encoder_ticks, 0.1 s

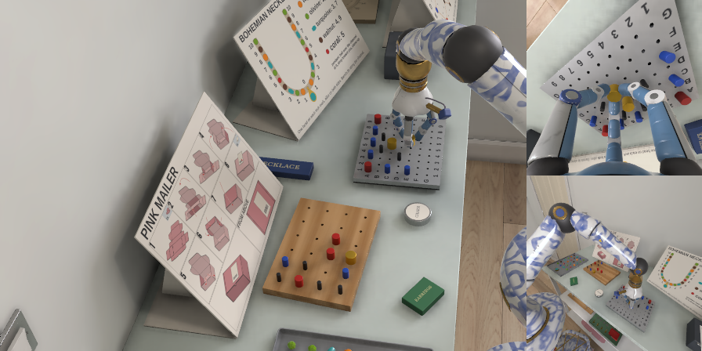R joints 22 45 -51 100 41 55 -96, 312 -407 871, -1 -1 -100, 99 12 -1, 17, tips 0 -15 146, 14 8 147, -15 9 146. Torso joints 497. Camera 641 924 2017, 1 -74 -67, -99 7 -10
2299,2557,1472,3182,2510,2679,958,17,0,-15,146,14,8,147,-15,9,146,497

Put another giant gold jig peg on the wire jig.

2299,2556,1473,3188,2512,2673,955,1,0,-8,143,3,1,142,-6,4,142,497
